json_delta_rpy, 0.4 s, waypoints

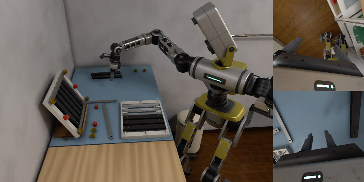R 237 -644 87, 14 -13 -98, -71 -71 0, 40. L 300 300 222, 0 0 -100, -7 -100 0, 110. Base. Camera 1129 361 818, -64 -56 -53, -66 75 0

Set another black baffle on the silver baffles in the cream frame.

{"right": {"position": {"x": -60.3, "y": -156.8, "z": 0.0}, "rotation": {"roll": -0.3, "pitch": 0.4, "yaw": -0.4}}, "left": {"position": {"x": 0.1, "y": 0.1, "z": 0.4}}}
